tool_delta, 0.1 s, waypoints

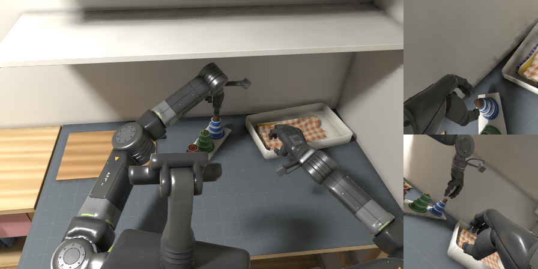R 246 748 792, -19 79 58, -24 -61 75, 30, tips 15 24 124, 21 69 125, 4 69 125, -13 70 122, -28 72 109. L 59 727 950, 0 100 0, -7 0 -100, 34, tips 15 -22 124, 23 -71 125, 6 -71 126, -10 -40 66, -21 -39 60. Base. Camera 855, 0 67 74, 100 -1 0

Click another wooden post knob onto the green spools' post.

R501500500500499500499t500500500i500501500m500500500r500500500l500499500 L498500500500501500501t499501499i500500500m500500500r500500499l500500500 B500500500
